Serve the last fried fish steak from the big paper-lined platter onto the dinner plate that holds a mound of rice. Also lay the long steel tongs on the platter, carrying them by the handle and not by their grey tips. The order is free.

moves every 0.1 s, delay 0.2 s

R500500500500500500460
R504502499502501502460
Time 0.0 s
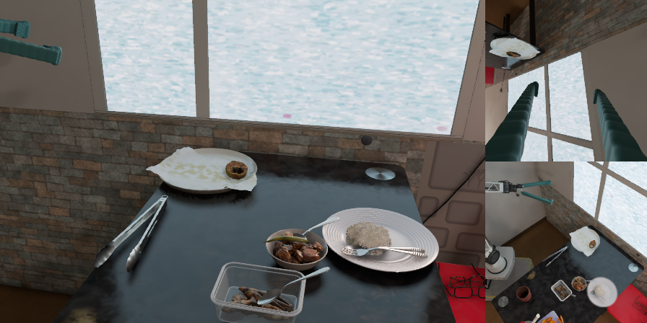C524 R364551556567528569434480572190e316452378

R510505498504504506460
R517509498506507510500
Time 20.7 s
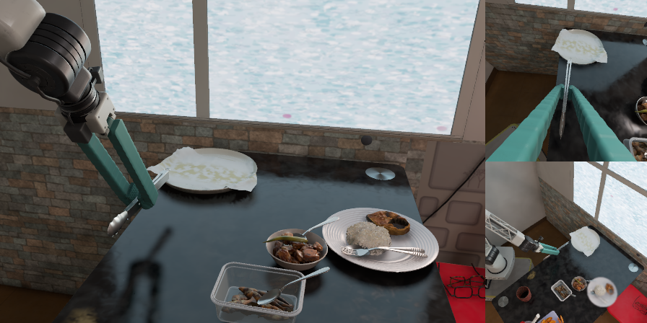C524 R442621467512584552597500477012e335452373

R516487541502500500500
R518489546
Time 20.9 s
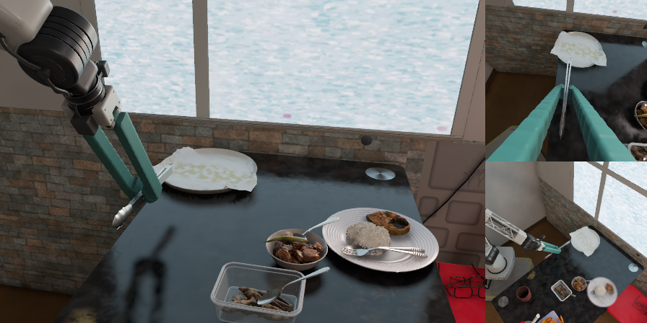C524 R444618472512585552597500477012e337452374

R519492548504499499500
R520496549
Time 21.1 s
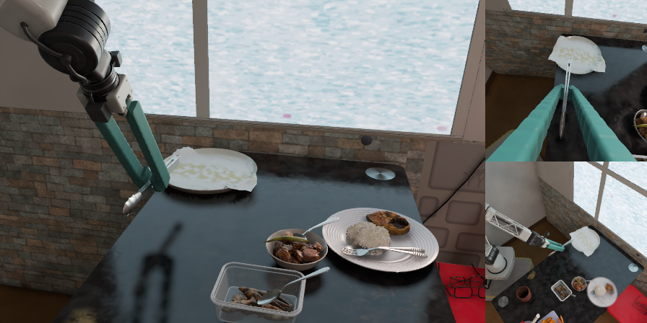C524 R448616482512585551597500477012e340453377

R520497548504500499500
R520498549504500499500
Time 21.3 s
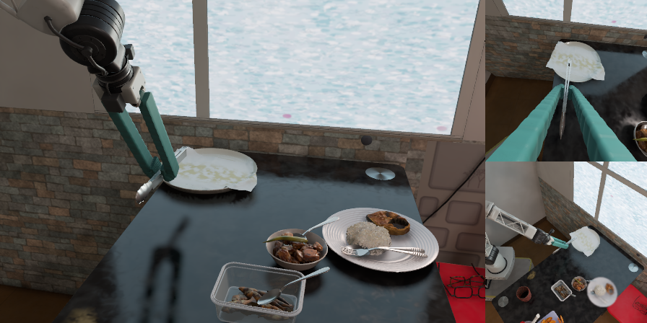C524 R452615492512584552598500478012e345454382

R520499549504500499500
R520500549
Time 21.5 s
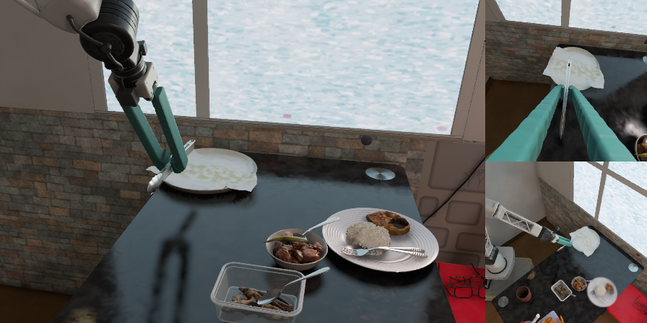C524 R456614502512584553598500478012e351455387

R520499549504500499500
R520499548
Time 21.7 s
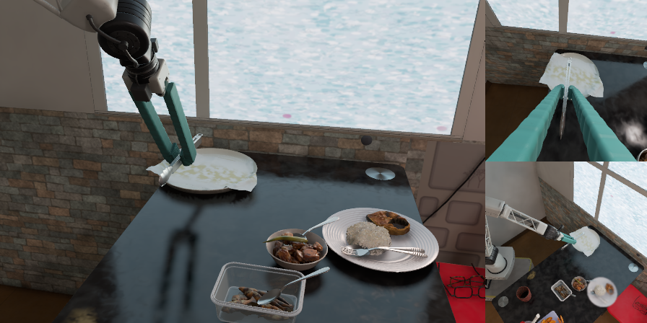C524 R460614513512583554598500478012e357457392

R519501546504500499500
R517506542
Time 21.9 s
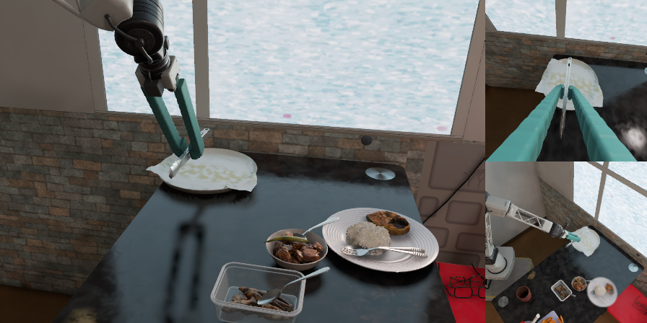C524 R464614523512583555598500478012e362460398

R515511538
R513518530503501499500
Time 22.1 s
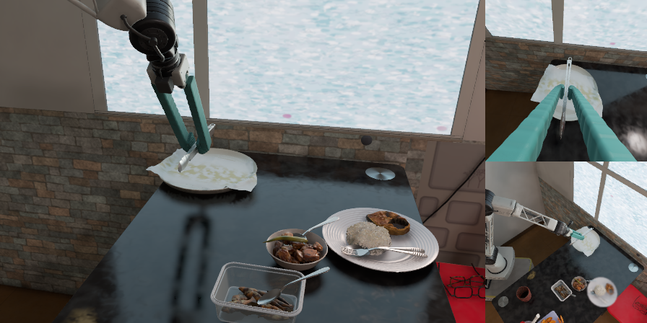C524 R468615533512582556598500478012e367462404

R510523522
R506525514503500499500
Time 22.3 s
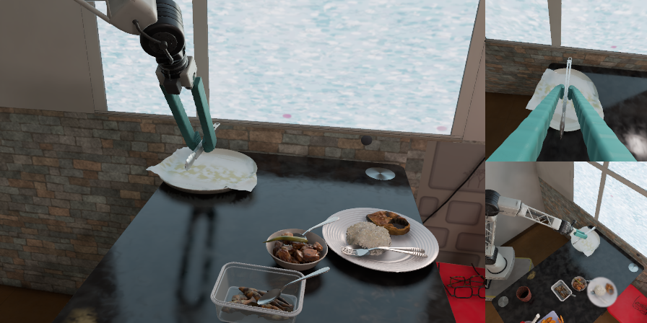C524 R471618541512582556598500478012e372465410

R504524507
R503521503
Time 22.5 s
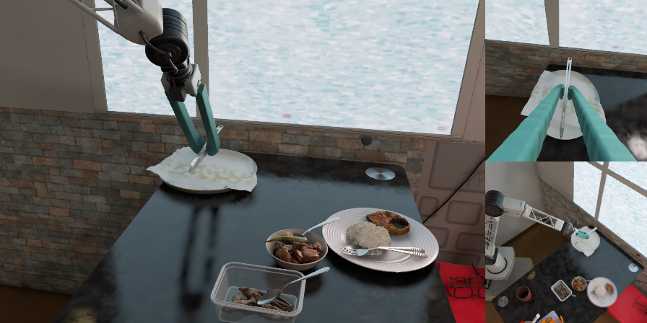C524 R473623545513581557598500478012e376468414

R501518501
R500515501
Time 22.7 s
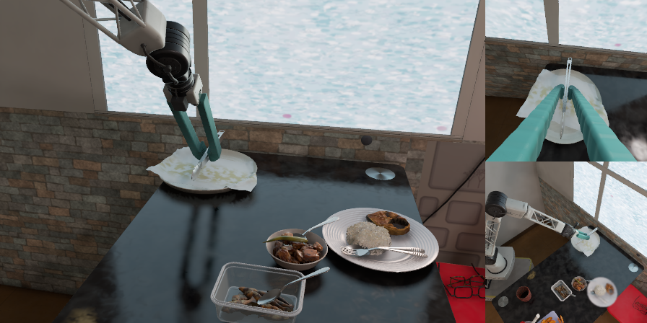C524 R473627546513580558598500478012e379469417

R500510500
R500505500
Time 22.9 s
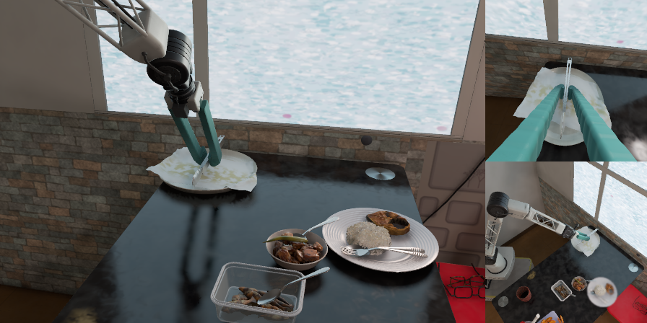C524 R474632547513580559598500478012e381471418

hold
hold
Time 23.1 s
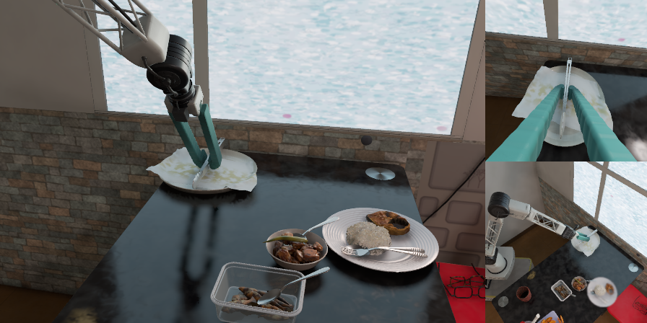C524 R474634547513580559598500478012e382471419

R500500500500500500540
R500500500500500500540
R500500500500500500540
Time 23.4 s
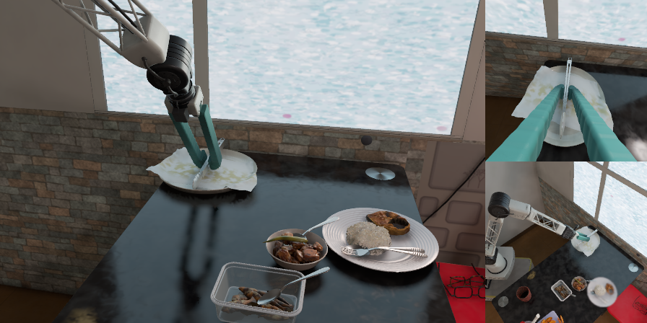C524 R474634547513580558598500478012e382471419

R500499499500500500540
R500499499500500500540
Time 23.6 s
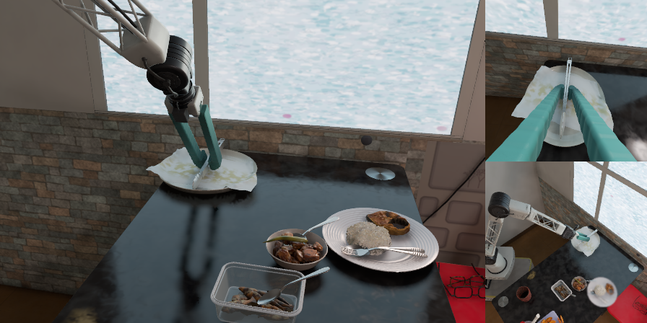C524 R474634547513580558598500478012e382472419

R500499500500500500540
R500500500500500500540
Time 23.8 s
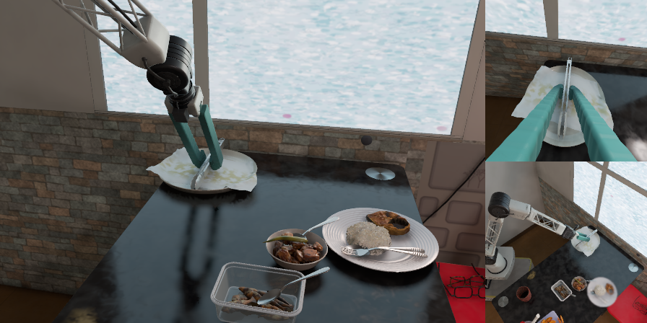C524 R474634547513580558598500478023e382472419

R500500500500500500540
hold
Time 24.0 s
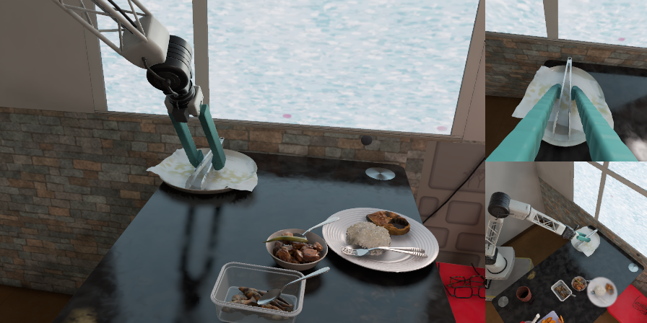C524 R474634547513580558598500478040e382471419

hold
hold
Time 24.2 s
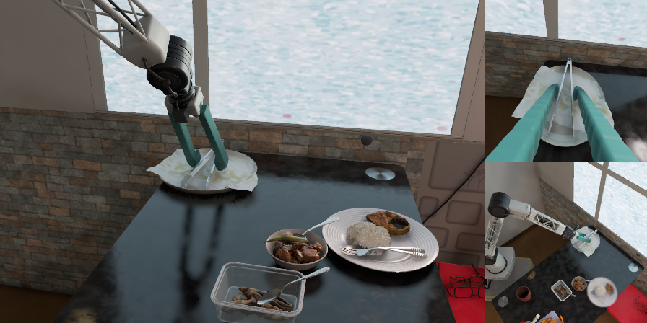C524 R474634547513580558598500478052e382472419

hold
hold
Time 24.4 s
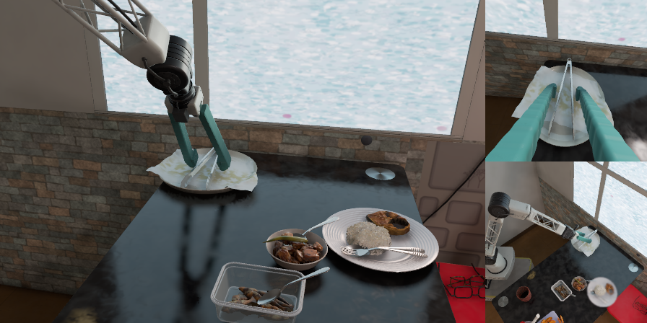C524 R474634547513580558598500478069e382472419

hold
R499490498
R499479496
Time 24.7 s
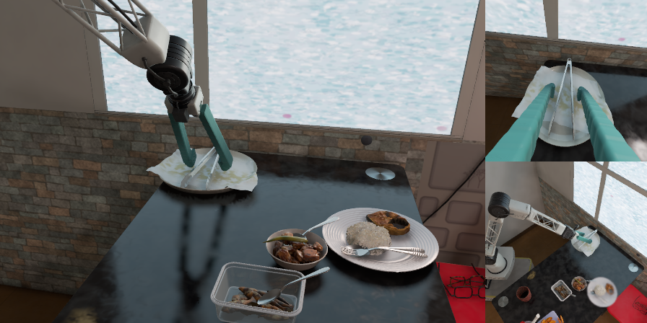C524 R474634547513580558598500478080e382472419

R498469492
R498466489
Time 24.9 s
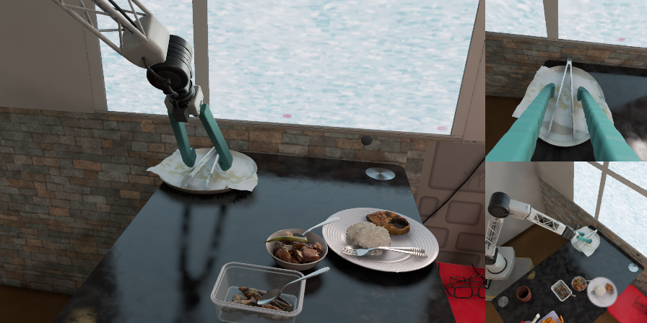C524 R474633547513580559598500478080e381471419

R496462485
R496463483
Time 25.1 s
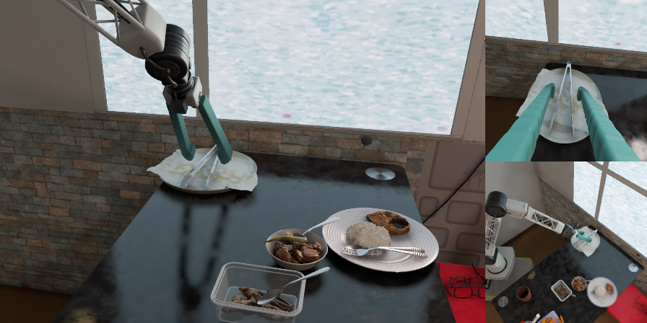C524 R474627545513580559598500478080e378469416

R496467483
R497472484
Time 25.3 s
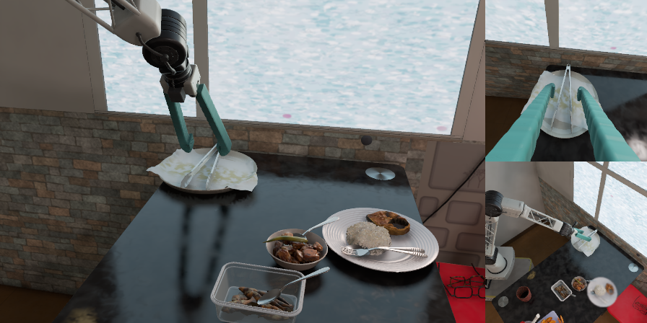C524 R473619542513580559598500478080e374466411

R497477486
R497482489
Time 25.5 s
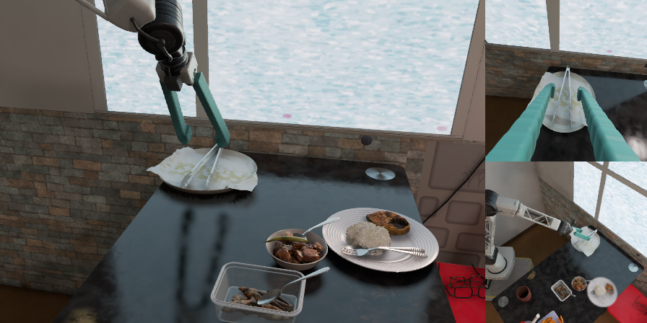C524 R472611538514580559598500478080e370464407

R498490494
hold
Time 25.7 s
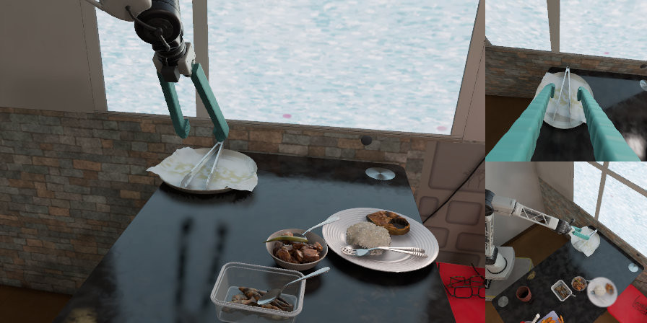C524 R471606535514580559598500478080e367462404

hold
hold
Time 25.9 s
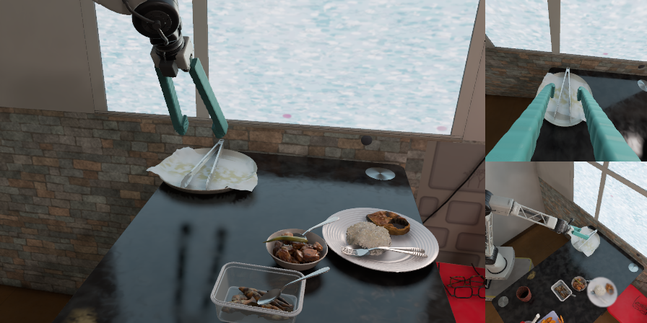C524 R471603534513580559598500478080e365461402

hold
hold
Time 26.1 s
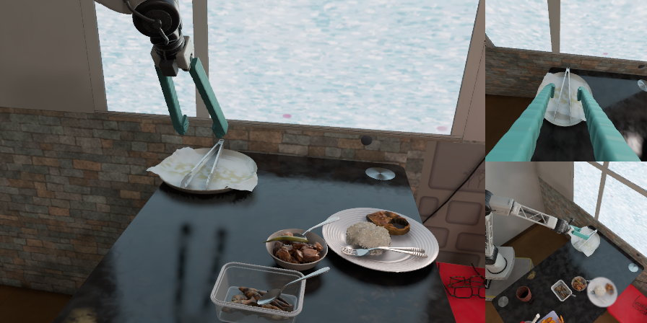C524 R471604534513580559598500478080e366461402

hold
hold
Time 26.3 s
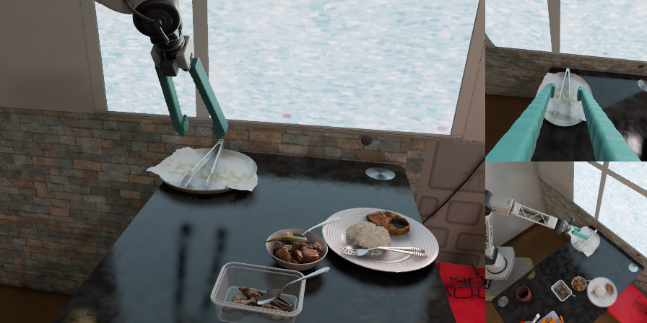C524 R471604534513580558598500478080e366461402

hold
hold
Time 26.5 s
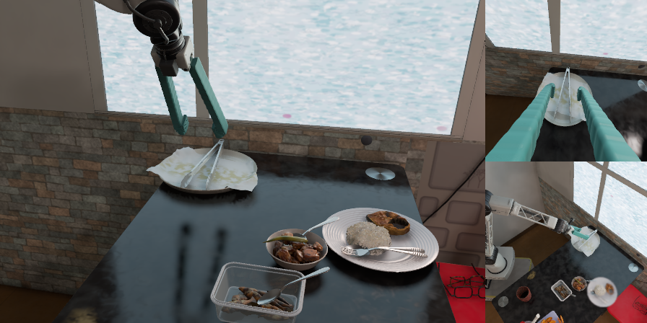C524 R471604534513580558598500478080e366461402

hold
hold
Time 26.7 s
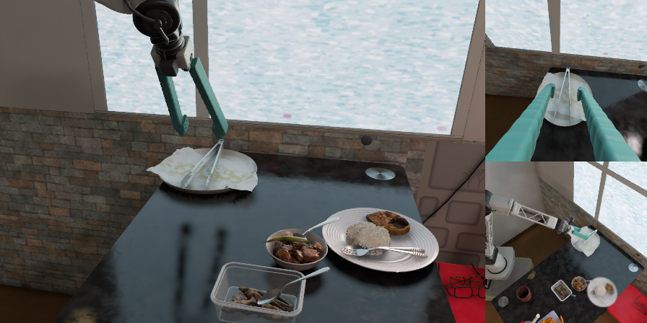C524 R471604534513580558598500478080e366461402

done
